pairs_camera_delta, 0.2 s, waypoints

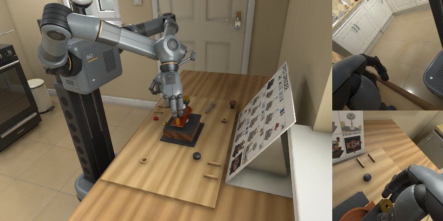R 42 -6 882, 11 78 62, -1 62 -78, 30, tips 17 24 124, 26 69 125, 6 71 125, -13 42 59. L -20 -87 1225, 7 85 52, 78 -38 51, 30, tips 17 -15 108, 27 -78 109, 6 -44 74, -13 -40 66. Base. Camera 610, -7 -85 -52

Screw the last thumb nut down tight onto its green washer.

R: position x=-2 y=+0 z=+1 rotation rx=-3.0 ry=-22.2 rz=-18.0 grip=+1 thumb thumb_x=+0 thumb_y=+0 thumb_z=+0 index index_x=+0 index_y=+0 index_z=+0 middle middle_x=+0 middle_y=-1 middle_z=-1 ring ring_x=+0 ring_y=-1 ring_z=+5 | L: position x=+0 y=+0 z=+0 rotation rx=+0.1 ry=+0.0 rz=-0.1 grip=+1 thumb thumb_x=+0 thumb_y=+1 thumb_z=+0 index index_x=+0 index_y=+0 index_z=+0 middle middle_x=+0 middle_y=+0 middle_z=+0 ring ring_x=+0 ring_y=+0 ring_z=+0 | base forward=+0 left=+0 turn_left=+0.0
